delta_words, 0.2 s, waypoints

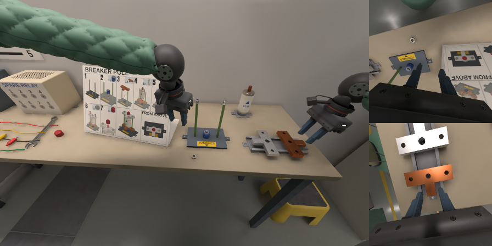R 478 386 379, -21 98 0, 2 0 100, 39. L -25 310 388, 9 98 17, -87 -1 49, 42. Camera 454, 0 64 77, 100 0 0

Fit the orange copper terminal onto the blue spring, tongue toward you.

R left 1 down 8 near 1 cw 3 L left 105 up 31 away 32 tipnear 9 cw 13 tipleft 6
